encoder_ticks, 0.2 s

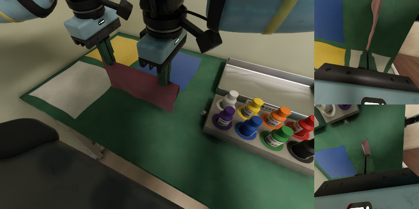R joints 148 -7 -93 78 -70 89 -1, 454 123 164, 8 0 -100, -99 9 -8, 2. L joints 138 61 -81 115 101 -102 -40, 467 298 163, 9 -1 -100, -99 9 -9, 2. Torso joints 296. Base. Head 25 52. Camera 215 32 389, 56 26 -79, 42 -91 0
3737,1963,989,2931,1255,3061,2039,2,3613,2743,1128,3356,3198,882,1596,2,296,0,0,2048,2332,2639

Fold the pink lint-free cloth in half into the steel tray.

3732,1961,986,2920,1254,3062,2030,2,3610,2738,1125,3346,3194,883,1590,4,296,18,2,2046,2330,2639
